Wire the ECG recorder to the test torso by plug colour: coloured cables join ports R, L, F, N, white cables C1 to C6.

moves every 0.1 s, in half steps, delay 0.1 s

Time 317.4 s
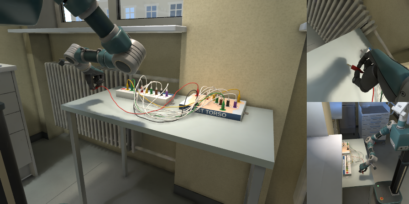C519 R430563496529596496524496597001t519535606i519557608m507545563r490544555l478542551e478511429

R559478570492472428500t500509496i502491495e487450573
R566486575495472431500i502491494e490454560
R571492579498470433500e491458548
R567500577500472437500t501511494i502489493e489466537
R561506569501474446500t501513493i503487492e488476529
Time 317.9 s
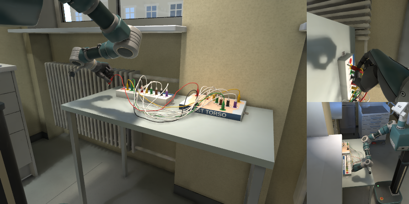C519 R448557515578562504497497600001t518535606i518557608m507545563r490544555l478542551e475500444

R548514552502480458500t501515491i503486490e488486519
R534516538501484473500t502517490i504484489
R522516524499490484500t502518489i504483488
R512512514500494493500t501517490i503484489
R504508505t501512493i503488492m500500499l500500499
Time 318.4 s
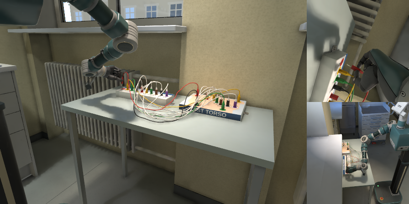C519 R459560526591538516482500598001t519535606i518557608m507545563r490544555l478542551e473499446

Rt500508496i501492495
hold
Rl501500500
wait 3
R497504500499500492500
R496506502497500485500
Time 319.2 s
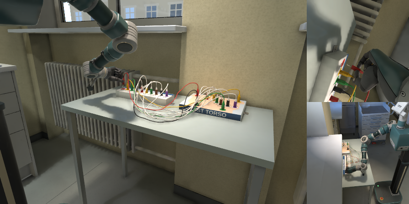C519 R460561527591537517482500598001t518535606i518557608m507545562r490544555l478542550e472499447

R492510504496500479500
R493508502499500479500
R493510500499500484500
R496510499499500492500
R498510499
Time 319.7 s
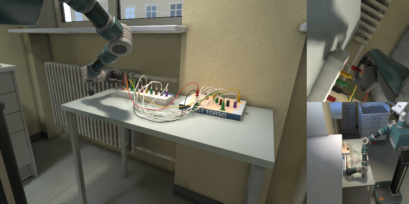C519 R459563527596524516482505598001t518535606i518557608m507545562r490544555l478542550e466502448

R498510499
R498508499
R497506500
hold
R498502499
